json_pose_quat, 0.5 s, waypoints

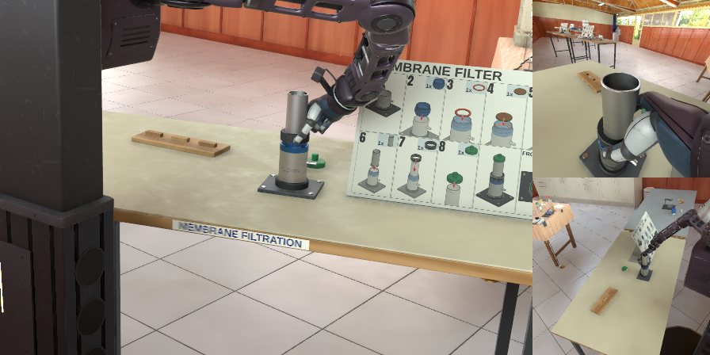R 473 -149 917, -32 47 -82, 83 56 0, 54, tips 13 6 105, 20 73 105, 5 73 105, -9 34 53, -18 33 48. Base. Camera -883 -878 1342, 82 48 -32, 52 -85 5
{"arm": {"position": [0.473, -0.149, 0.917], "rotation": [0.266, -0.447, -0.843, -0.140], "gripper": 0.054, "thumb": [0.013, 0.006, 0.105], "index": [0.020, 0.073, 0.105], "middle": [0.005, 0.073, 0.105], "ring": [-0.009, 0.034, 0.053], "little": [-0.018, 0.033, 0.048]}, "base": [0.000, 0.000, 0.000]}

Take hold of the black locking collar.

{"arm": {"position": [0.471, -0.148, 0.916], "rotation": [0.176, -0.776, -0.554, -0.247], "gripper": 0.039, "thumb": [0.014, 0.019, 0.104], "index": [0.019, 0.065, 0.105], "middle": [0.005, 0.066, 0.104], "ring": [-0.009, 0.034, 0.050], "little": [-0.018, 0.033, 0.045]}}
